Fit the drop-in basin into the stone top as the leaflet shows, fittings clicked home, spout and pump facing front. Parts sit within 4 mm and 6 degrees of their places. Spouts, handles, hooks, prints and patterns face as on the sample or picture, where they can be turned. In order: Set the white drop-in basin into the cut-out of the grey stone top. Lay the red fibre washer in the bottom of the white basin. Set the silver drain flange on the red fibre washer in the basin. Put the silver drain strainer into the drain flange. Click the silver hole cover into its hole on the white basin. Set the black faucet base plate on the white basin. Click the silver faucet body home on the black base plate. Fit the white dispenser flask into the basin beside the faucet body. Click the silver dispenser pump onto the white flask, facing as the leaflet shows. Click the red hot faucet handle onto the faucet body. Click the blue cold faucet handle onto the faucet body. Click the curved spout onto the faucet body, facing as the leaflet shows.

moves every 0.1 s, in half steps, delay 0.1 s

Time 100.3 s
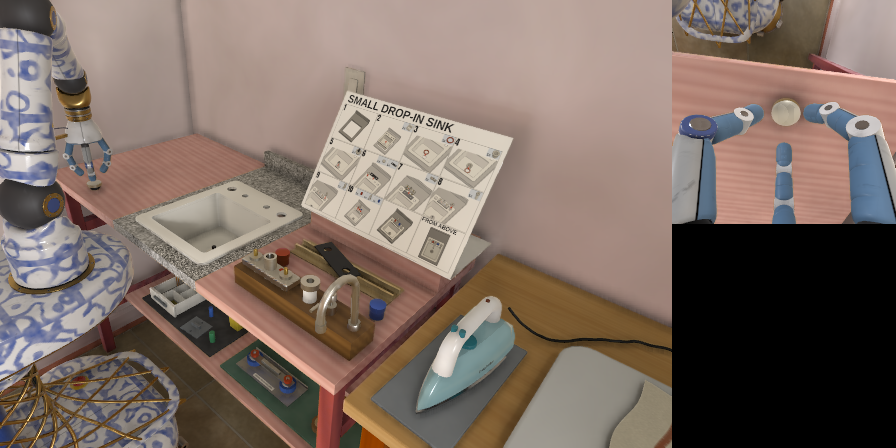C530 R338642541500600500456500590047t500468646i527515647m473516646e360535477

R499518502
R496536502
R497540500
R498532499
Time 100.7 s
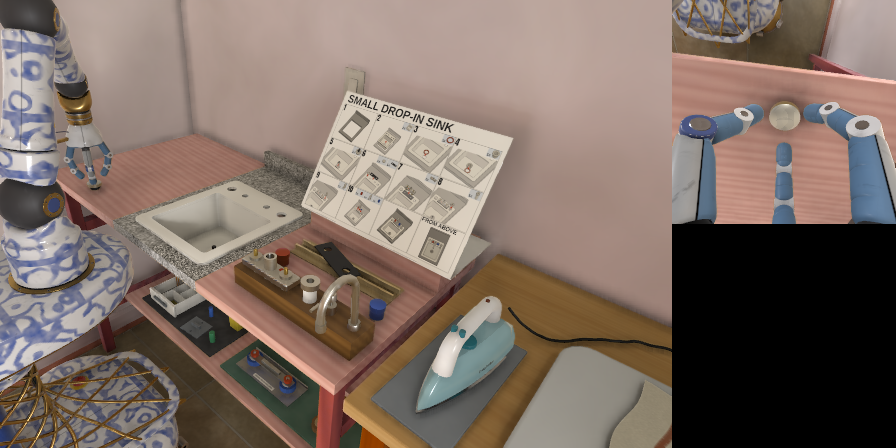C530 R338644542500600500456500590047t500468646i527515647m473516646e360536479

R500518500
R500506500
hold
Rt500502500i497499500m502499500
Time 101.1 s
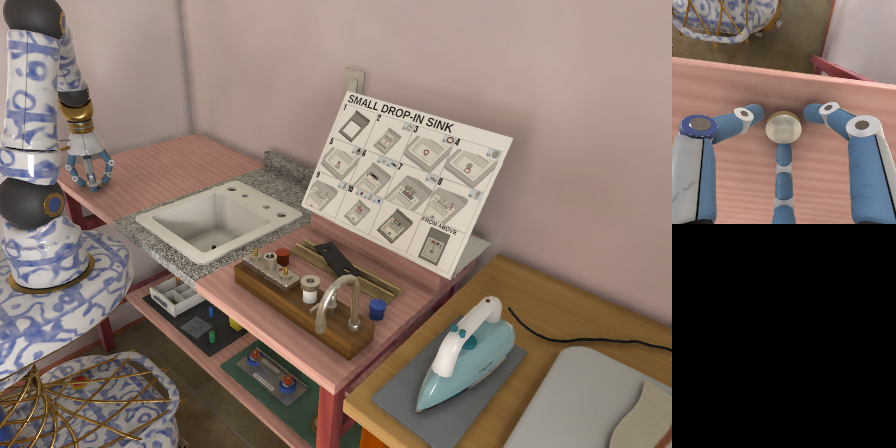C530 R337650542500600500456500590047t500468646i527515647m473516646e360537482

Rt500504500i495498500m504498500
hold
Rt500504500i496497500m504498500
Rt500504500i496497500m504498500
Rt500504500i496497500m504498500
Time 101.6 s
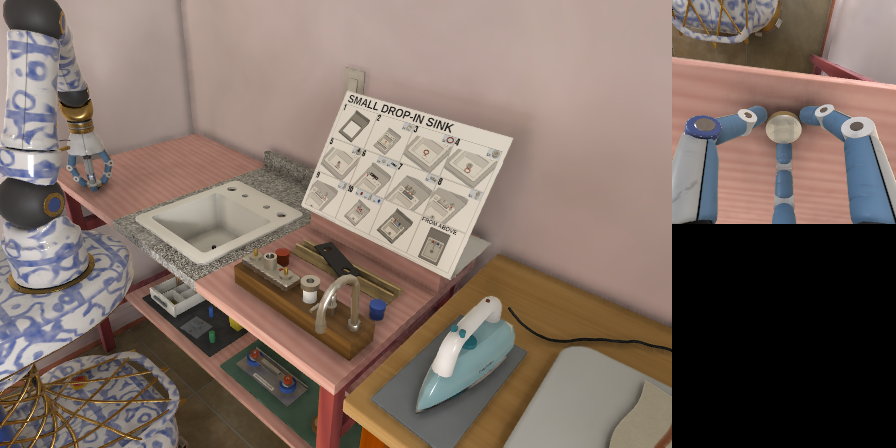C530 R337650542500600500456500590039t500472646i523514647m476514646e360537482

Rt500504500i495498500m504498500
Rt500503499i495497498m504497498
Rt500511496i485491492m515491493
Rt500518491i476486485m524486486
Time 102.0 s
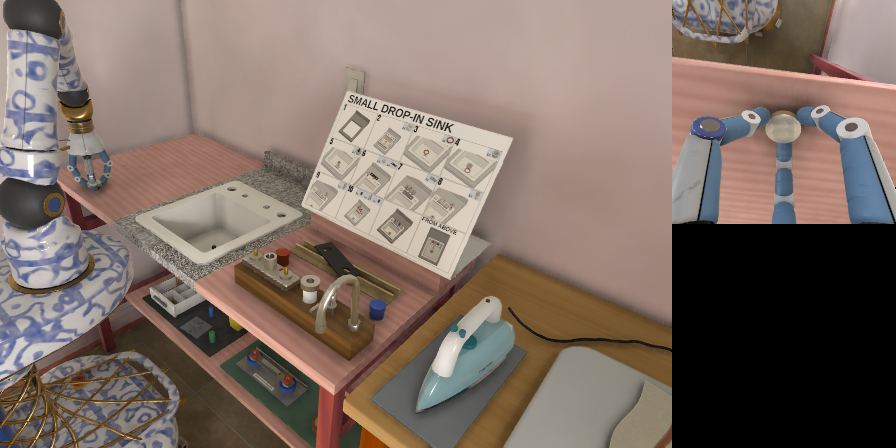C530 R337650542500600500456500590032t500475646i520511647m479512647e360537482

Rt500520490i474485483m526486484
Ri475486484
hold
Rm525486485
hold
R500496500
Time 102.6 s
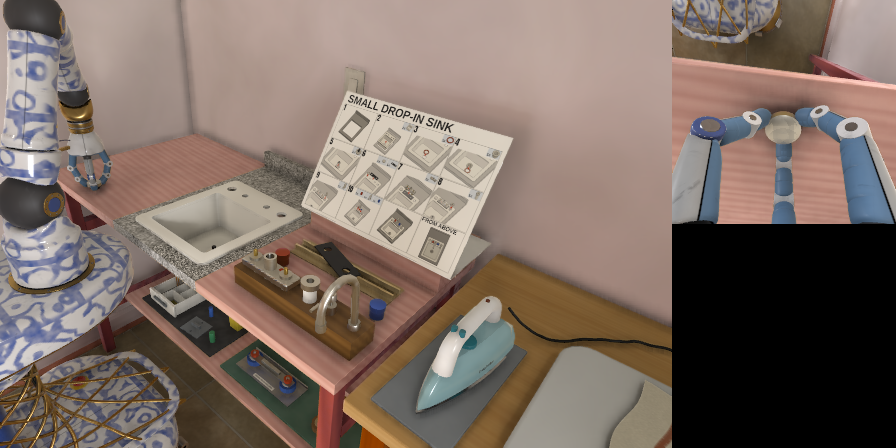C530 R337650542500600500456500590030t500477645i519510646m480511646e360537482

R500480500
R506464500
R533468502504504501500
R563482504511510502500
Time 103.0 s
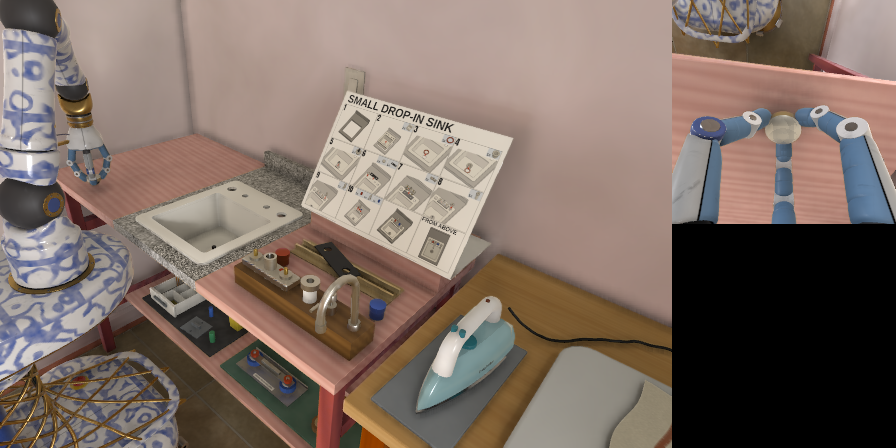C530 R338646542500600500456500590030t500477645i519510646m480511646e360536479

R585492505518516500500
R595496503524520500500
R597496504525522498500
R594498504525524498500
